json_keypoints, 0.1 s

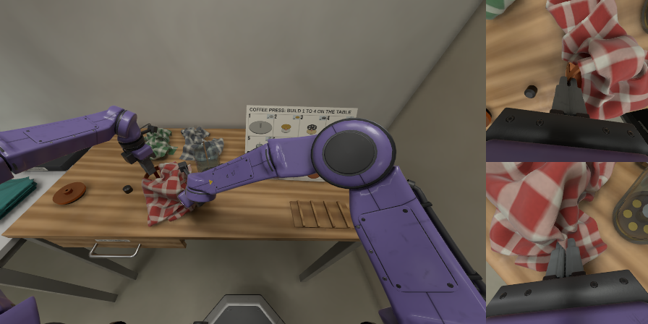R 465 200 883, 37 44 -82, 77 -64 0, 6. L 545 355 945, 0 0 -100, -50 -86 0, 3. Base. Head 0 45. Camera 131 0 1404, 71 0 -71, 0 -100 0
{"right": {"points": [421.0, 147.5, 981.5, 455.1, 208.9, 883.3, 475.1, 192.1, 883.3]}, "left": {"points": [544.2, 354.7, 1064.5, 538.9, 344.8, 944.5, 550.6, 365.0, 944.6]}, "base": [0.0, 0.0, 0.000], "head": [0.001, 0.787]}

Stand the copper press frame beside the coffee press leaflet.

{"right": {"points": [416.3, 143.7, 994.4, 452.0, 203.6, 896.1, 468.5, 189.8, 896.1]}, "left": {"points": [543.3, 359.0, 1072.3, 538.8, 350.3, 952.3, 549.0, 368.0, 952.3]}, "head": [0.003, 0.786]}
